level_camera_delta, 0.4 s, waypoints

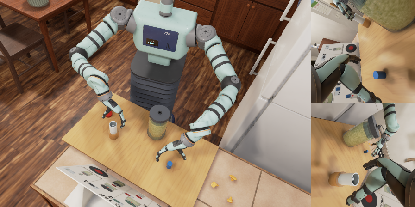R -109 882 606, -15 93 -32, 91 0 -41, 81, tips 13 -12 102, 17 88 104, 4 88 105. L 159 930 453, 1 93 -37, 100 0 3, 81, tips 13 21 97, 18 -99 98, 3 -100 99. Base. Camera 1930, 7 77 63, 100 -10 0

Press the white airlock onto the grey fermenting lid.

R500516500500500500479t500511502i500482501m500482501 L500500500t500500500m500500500 B500500500
